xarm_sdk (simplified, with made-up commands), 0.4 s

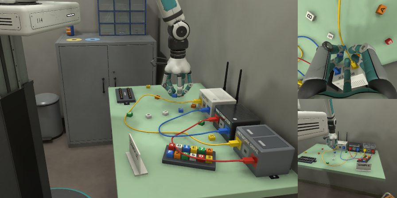R 547 254 82, 3 4 -100, 84 55 4, 26, tips 0 -24 145, 18 -6 143, 11 16 143, -11 16 143, -22 -3 145. Base. Camera 658 -753 472, -20 90 -39, 97 23 1
arm.set_servo_cartesian([547.3, 253.6, 81.8, 177.5, -0.9, 123.2])
arm.set_gripper_position(138)
arm.move_thumb(0.0, -24.0, 145.4)
arm.move_index(17.6, -6.0, 143.2)
arm.move_middle(11.3, 15.6, 143.1)
arm.move_ring(-11.2, 15.6, 143.1)
arm.move_little(-22.0, -3.1, 144.6)
base.move(0.0, 0.0, 0.0)

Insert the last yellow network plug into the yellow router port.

arm.set_servo_cartesian([565.6, 212.5, 80.0, 177.3, -3.4, 139.0])
arm.set_gripper_position(126)
arm.move_thumb(0.0, -21.2, 143.7)
arm.move_index(18.0, -5.4, 142.7)
arm.move_middle(10.7, 15.3, 142.7)
arm.move_ring(-11.4, 15.0, 142.7)
arm.move_little(-17.8, -6.2, 143.1)
base.move(0.2, 0.1, 0.0)
